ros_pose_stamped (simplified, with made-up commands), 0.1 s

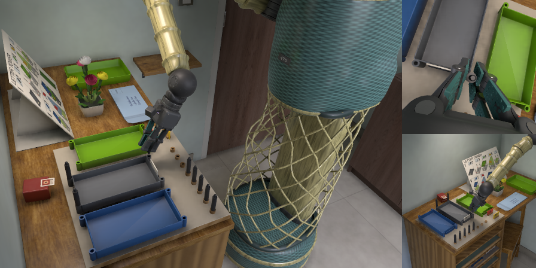R 750 18 104, 47 -3 -88, -7 -100 0, 13. Base. Camera 1110 804 838, -46 -64 -62, -85 52 8
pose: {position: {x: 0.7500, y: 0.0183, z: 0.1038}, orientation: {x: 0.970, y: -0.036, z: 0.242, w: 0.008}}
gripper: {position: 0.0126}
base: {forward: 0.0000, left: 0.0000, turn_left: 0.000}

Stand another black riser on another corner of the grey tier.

pose: {position: {x: 0.7501, y: 0.0188, z: 0.0986}, orientation: {x: 0.969, y: -0.035, z: 0.244, w: 0.008}}
gripper: {position: 0.0000}
base: {forward: 0.0002, left: 0.0000, turn_left: -0.001}
